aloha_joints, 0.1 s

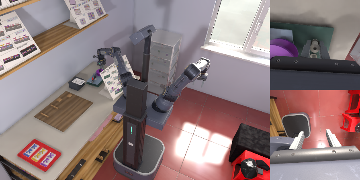R joints -16 -12 -29 112 -26 75 -6, 296 -365 306, 0 0 -100, -1 -100 0, 62. L joints 42 60 -36 43 21 65 30, 404 700 38, 0 1 -100, 100 7 0, 23. Torso joints 536. Base. Camera -1273 -493 1441, 70 32 -64, 45 -89 4
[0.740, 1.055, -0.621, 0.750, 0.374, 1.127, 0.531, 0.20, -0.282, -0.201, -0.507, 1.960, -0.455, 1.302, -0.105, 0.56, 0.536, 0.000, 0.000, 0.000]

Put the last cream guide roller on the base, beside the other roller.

[0.752, 1.082, -0.615, 0.735, 0.377, 1.114, 0.532, 0.30, -0.282, -0.201, -0.507, 1.960, -0.455, 1.302, -0.105, 0.56, 0.536, 0.000, 0.000, 0.000]
